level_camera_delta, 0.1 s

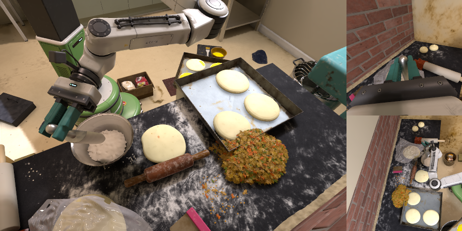R -240 364 215, -30 21 -93, -95 0 30, 22. Camera 653, 3 80 59, 100 -4 0

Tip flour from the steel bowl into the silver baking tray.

R507520524485500506478
